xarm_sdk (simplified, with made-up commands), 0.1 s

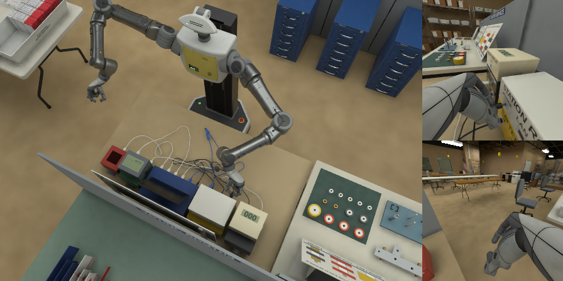R 555 -462 223, 46 26 -85, 50 -87 0, 10, tips 17 32 122, 18 70 123, 7 47 80, -11 43 71. L 687 469 111, 60 0 -80, 0 -100 0, 0, tips 18 -41 122, 19 -61 123, 7 -49 67, -11 -47 60. Base. Camera 1135 671 1838, -36 -23 -90, -45 89 -5
right.set_servo_cartesian([554.9, -461.6, 222.6, 179.8, -32.1, 29.9])
right.set_gripper_position(81)
right.move_thumb(16.6, 32.1, 122.3)
right.move_index(17.9, 69.7, 123.4)
right.move_middle(7.1, 46.7, 79.6)
right.move_ring(-10.6, 43.2, 71.0)
left.set_servo_cartesian([687.2, 468.5, 110.7, 180.0, -37.0, -0.3])
left.set_gripper_position(0)
left.move_thumb(18.0, -40.6, 122.2)
left.move_index(19.0, -61.2, 123.1)
left.move_middle(7.3, -48.6, 67.3)
left.move_ring(-10.8, -47.2, 59.8)
base.move(0.0, 0.0, 0.0)

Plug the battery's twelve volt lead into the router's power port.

right.set_servo_cartesian([554.8, -461.6, 222.6, 179.9, -32.1, 29.9])
right.set_gripper_position(80)
right.move_thumb(16.8, 32.0, 122.3)
right.move_index(17.6, 69.4, 123.3)
right.move_middle(7.1, 46.8, 79.8)
right.move_ring(-10.4, 43.1, 70.3)
left.set_servo_cartesian([689.6, 468.4, 110.8, 180.0, -37.0, -0.3])
left.move_thumb(20.2, -59.1, 113.6)
left.move_index(23.1, -42.9, 113.0)
left.move_middle(7.3, -48.6, 67.4)
left.move_ring(-10.8, -47.2, 59.2)
